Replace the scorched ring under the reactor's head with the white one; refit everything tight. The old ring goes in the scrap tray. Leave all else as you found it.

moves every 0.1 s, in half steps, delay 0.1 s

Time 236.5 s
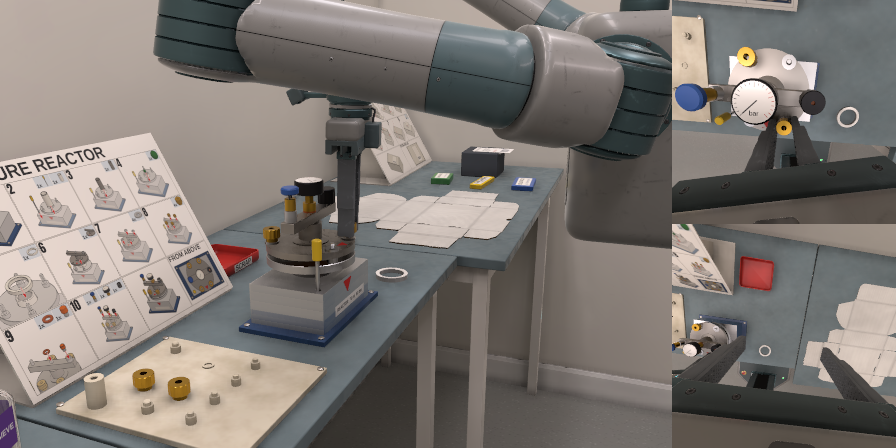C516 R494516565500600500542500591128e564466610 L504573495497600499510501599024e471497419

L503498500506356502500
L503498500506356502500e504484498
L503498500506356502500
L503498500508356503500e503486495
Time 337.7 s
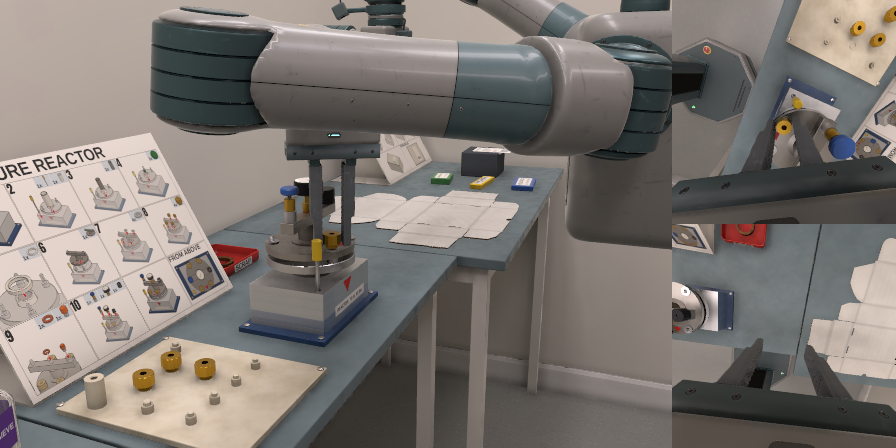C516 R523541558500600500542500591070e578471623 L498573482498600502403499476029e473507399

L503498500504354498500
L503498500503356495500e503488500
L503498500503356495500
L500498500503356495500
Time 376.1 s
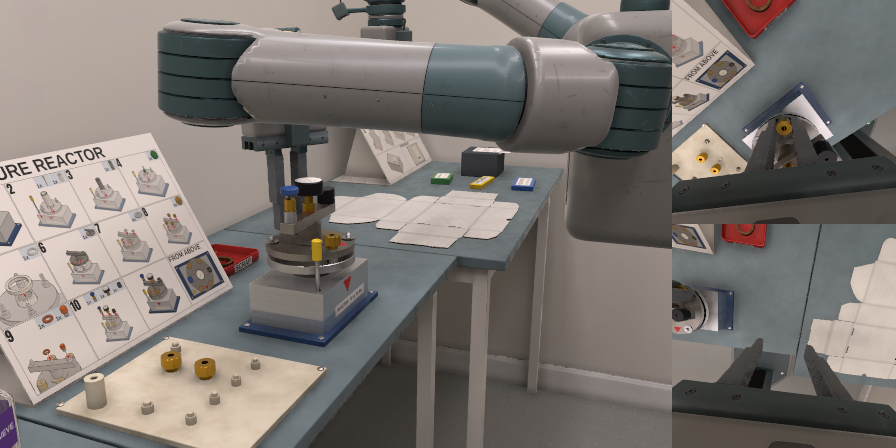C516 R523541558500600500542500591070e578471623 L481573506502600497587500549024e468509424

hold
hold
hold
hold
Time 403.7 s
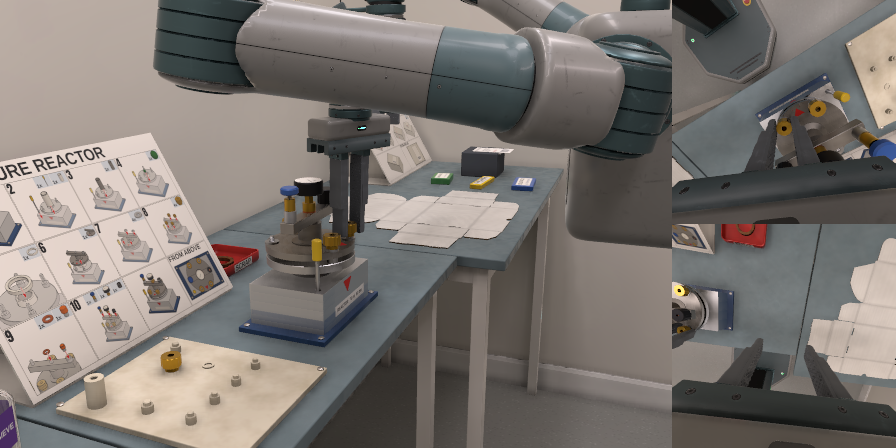C516 R523541558500600500542500591070e578471623 L504573495498600500420498440024e470500418

L502498501493644503500
L502498501493646503500
L502498501496646502500e498514503
L502498501497646500500
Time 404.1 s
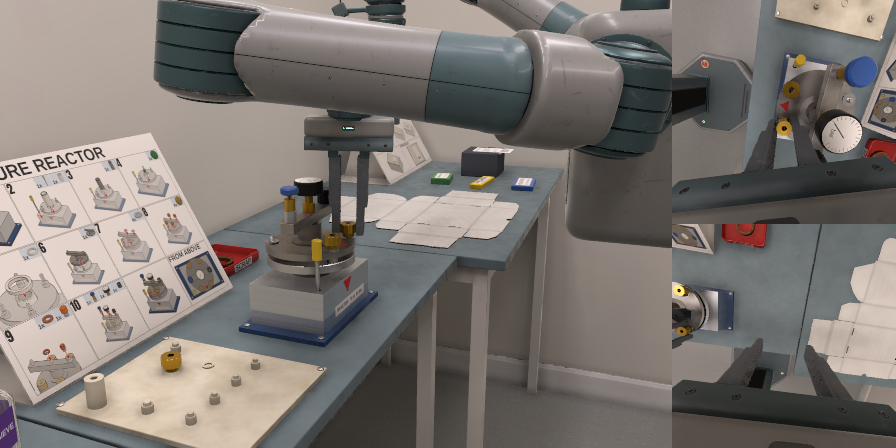C516 R523541558500600500542500591070e577471623 L504573495497600499402497521024e470502419

L502498501497644500500
L503498500496644499500e497516500
L503498500494644501500
L503498500494646501500e497510500
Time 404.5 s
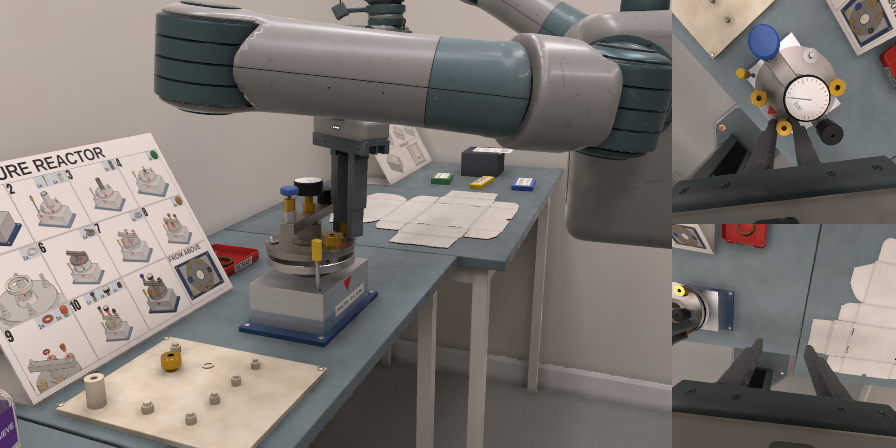C516 R523541558500600500542500591070e578471623 L504573495497600500451499587024e469505419

L503498500494646501500
L503498500494644498500
L503498500493644500500e498512506
L503498500493644500500
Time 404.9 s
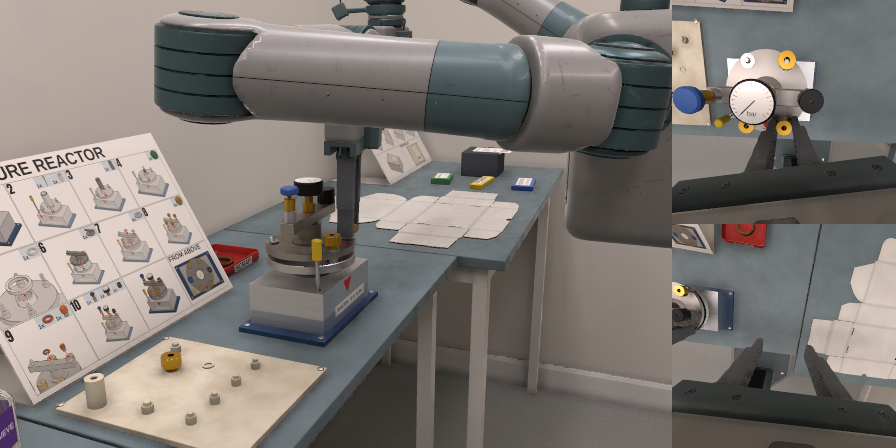C516 R523541558500600500542500591070e577471623 L504573495497600501534501594024e469507419

L503500500493646503500
L503498500493646503500e499510509
L503498500493644503500
L501498498493614503500
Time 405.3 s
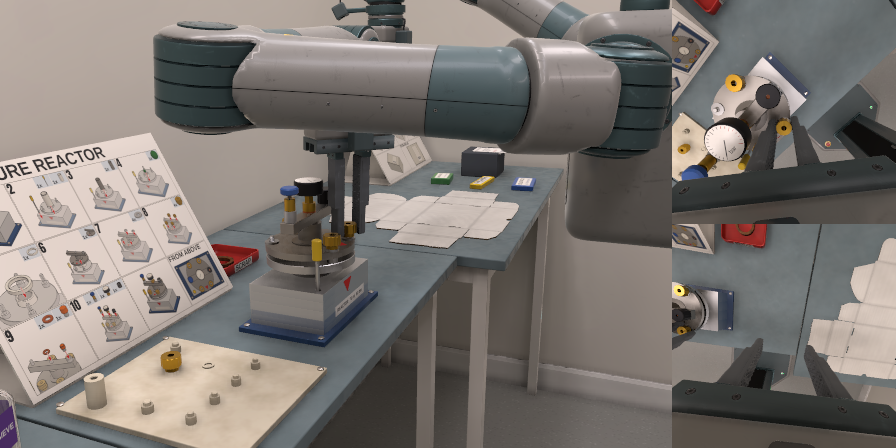C516 R523541558500600500542500591070e578471623 L504573495498600501593502536024e469509419

L501498498496570502500
hold
hold
hold
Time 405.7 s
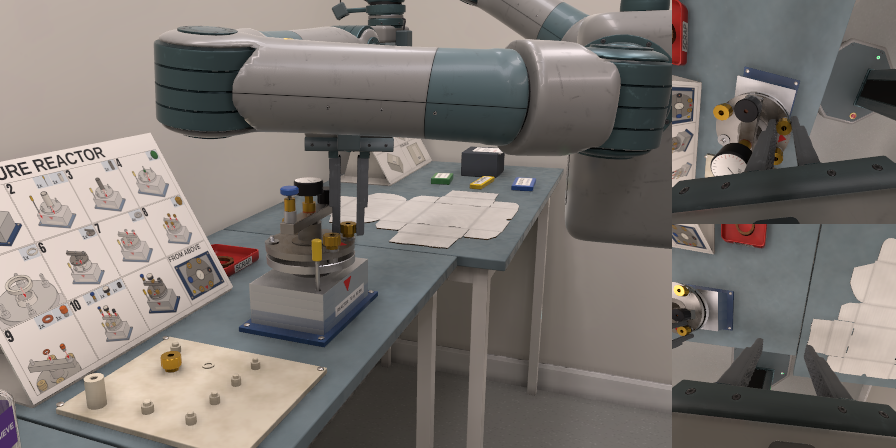C516 R523541558500600500542500591070e578471623 L504573495498600500600502496024e469510419

hold
L501498498500452503510
L501498498503404502505e502488501
L503498500505368503500
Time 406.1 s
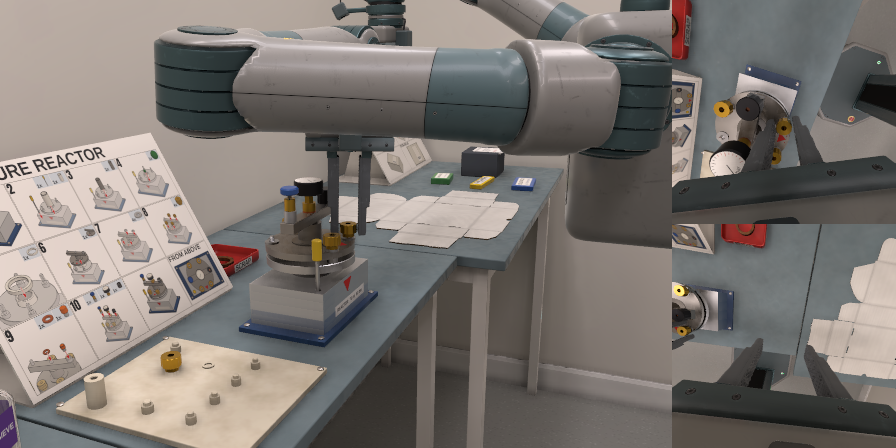C516 R523541558500600500542500591070e578471623 L504573495497600499600503509034e469510420

L503498500506358502500
L503500500504356501500e500490497
L501500498504356501500
L501498498504356501500
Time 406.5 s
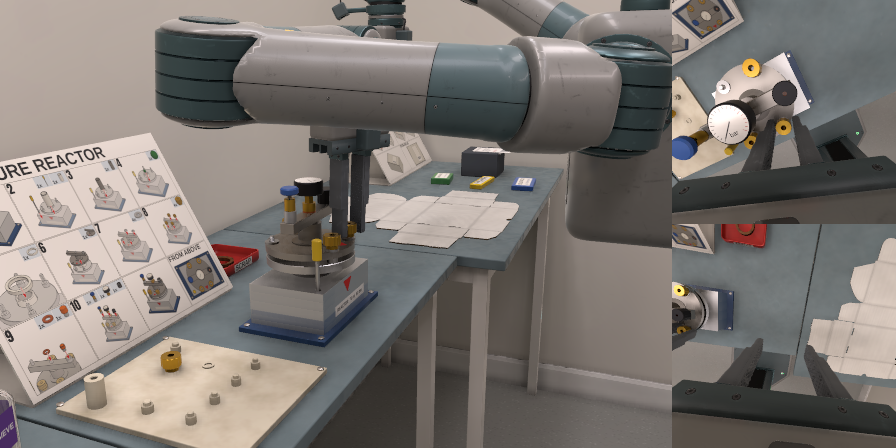C516 R523541558500600500542500591070e577471623 L504573495497600500561502579029e469508420

L503498500504356501500e501484498
L503498500507356500500
L501498498507356500500
L501498498507356500500
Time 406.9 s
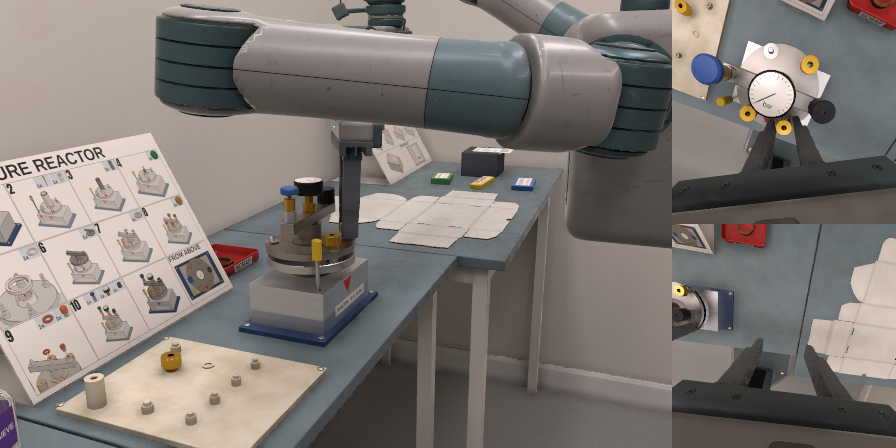C516 R523541558500600500542500591070e577471623 L504573495496600499491500600029e469505420

L501498498504354501500e502488501
L503498500504354501500
L502498501504354501500
L503498500504356501500e501486498
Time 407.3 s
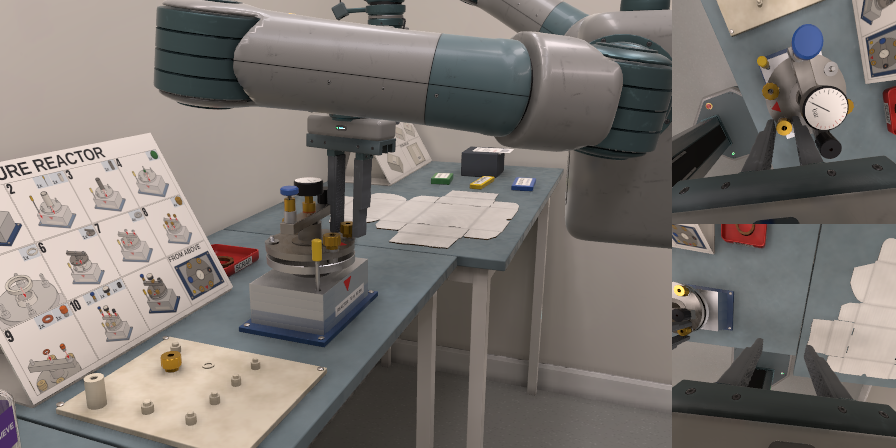C516 R523541558500600500542500591070e577471623 L504573495496600499413497549029e470503419

L503498500504356501500
L501498498506356502500
L503498500506356502500e501488496
L501498498506356502500
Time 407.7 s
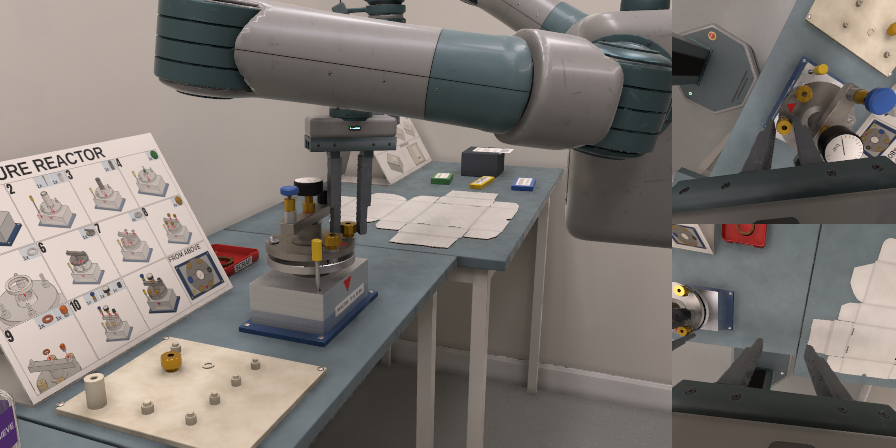C516 R523541558500600500542500591070e577471623 L504573495496600499406496467029e470501420

L503498500506356499500e504482498
L503498500504356501500
L501498498504354501500
L501500498504354501500
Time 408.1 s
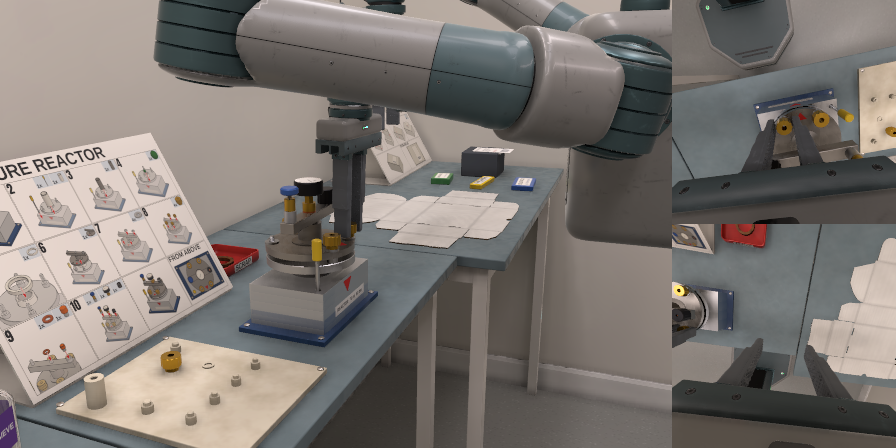C516 R523541558500600500542500591070e577471623 L504573495497600499463498407029e470498419

L500498500506356502500e503486500
L503498500506362502500
L503498500502432501500
L503500500500524500471e500504503
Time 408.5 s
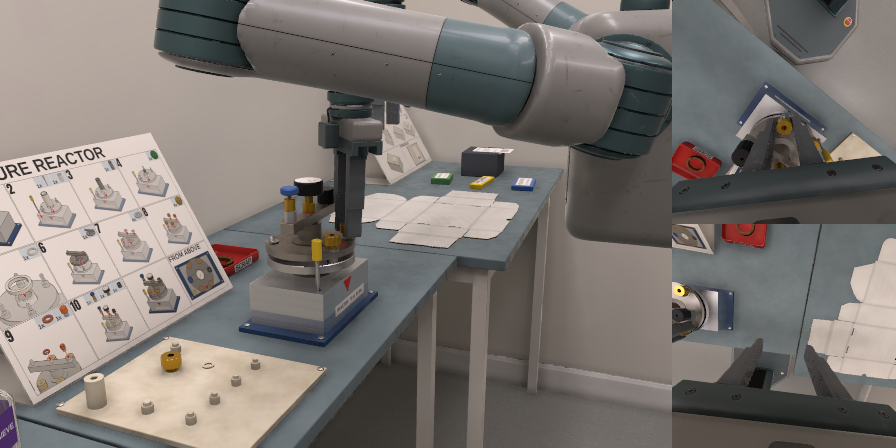C516 R523541558500600500542500591070e577471623 L504573495496600500544501410029e471495419

L500500500496600499500
L501498498496634499500
L501498498496642499500e497518500
L501498498494644501500
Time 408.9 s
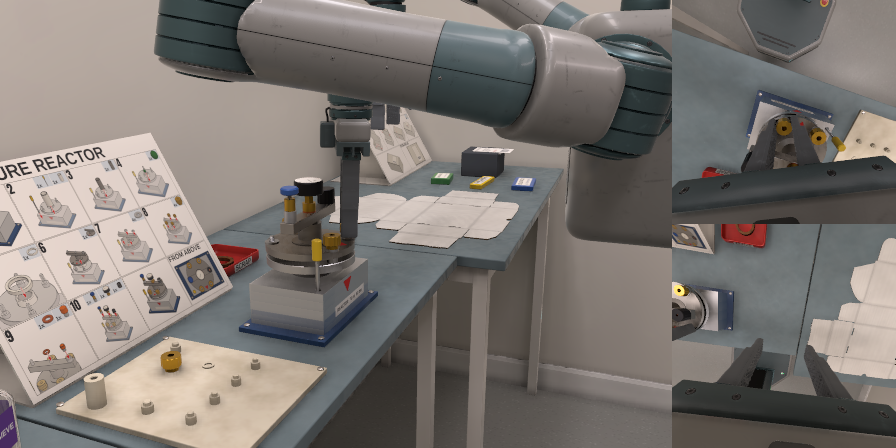C516 R523541558500600500542500591070e577471623 L504573495497600500493500400024e471497419

L501498498494644501500
L501498498494644501500e498516503
L501498498494644501500
L502498501493646503500
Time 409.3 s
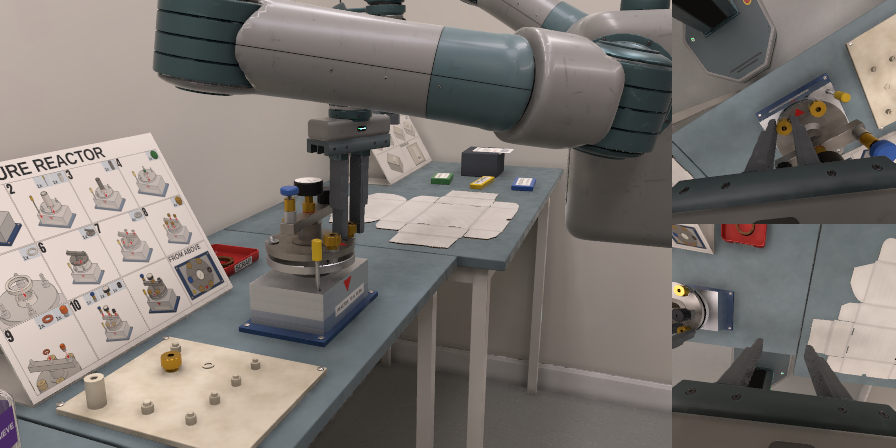C516 R523541558500600500542500591070e577471623 L504573495497600501421498439024e470500418

L502498501493646503500e496514509
L502498501493646503500
L502498501496644502500e500506507
L502498501496644502500
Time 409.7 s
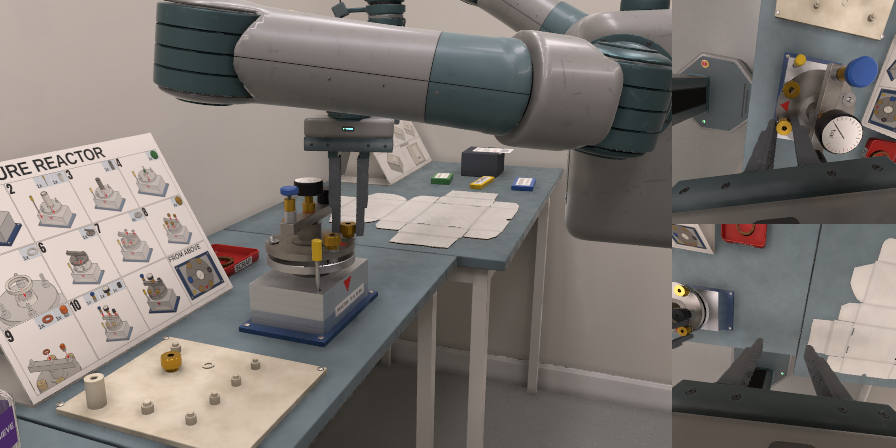C516 R523541558500600500542500591070e577471623 L504573495497600499402498521024e470502419

L503500500497644500500
L503500500496646499500
L503500500496646499500e499516504
L503500500494646501500
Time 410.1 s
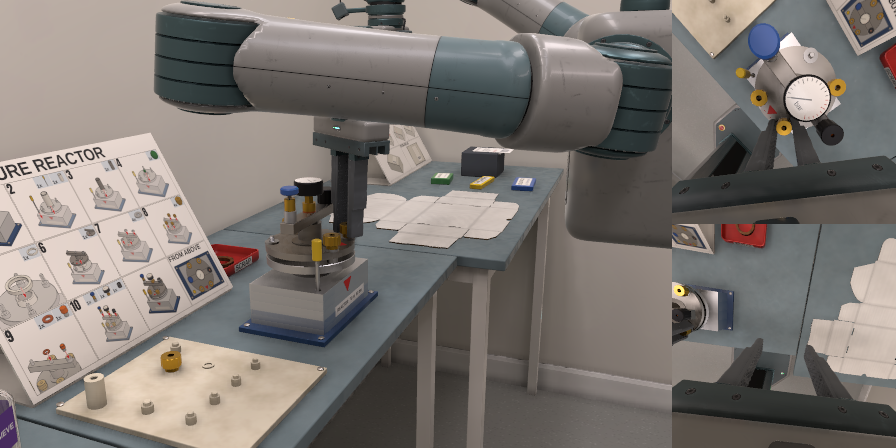C516 R523541558500600500542500591070e577471623 L504573495497600500451499587024e469505419

L503500500494644501500
L503500500494644501500e498516503
L503500500493644500500
L503500500493646500500e498510503
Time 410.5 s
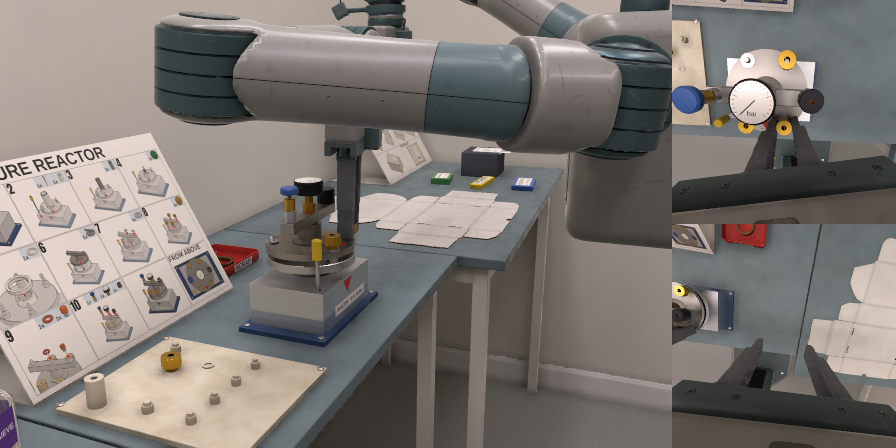C516 R523541558500600500542500591070e578471623 L504573495496600501534500594024e469507419

L503498500492646501500
L503498500492644501500
L503498500493644503500e499510509
L501498498493614503500
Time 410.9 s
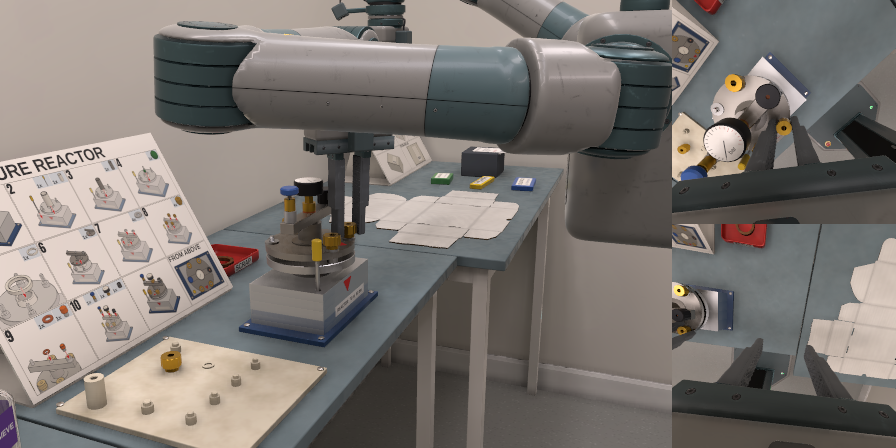C516 R523541558500600500542500591070e578471623 L504573495498600500593502536024e469509419

L501498498496570502500
hold
hold
hold
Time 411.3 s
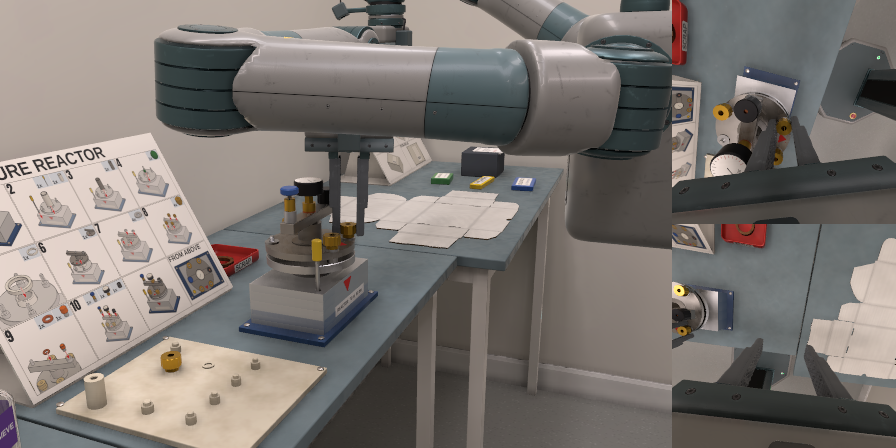C516 R523541558500600500542500591070e578471623 L504573495498600500600502496024e469510420

hold
L501498498500500503510
L501498498500500503505
hold
hold
